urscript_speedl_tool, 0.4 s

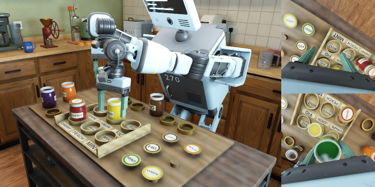R -151 309 995, -1 98 -17, -99 0 10, 69. L -95 357 743, -6 99 -10, -87 0 50, 82. Base. Camera 516, 0 37 93, 100 -1 0

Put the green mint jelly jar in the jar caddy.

speedl(in_tool([0.000, 0.000, 0.000, 0.00, 0.00, 0.00]), a=5) # right
rq_move(120) # right
speedl(in_tool([0.000, 0.000, 0.000, 0.00, 0.00, 0.00]), a=5) # left
rq_move(64) # left
set_base([0.001, 0.000, 0.106])
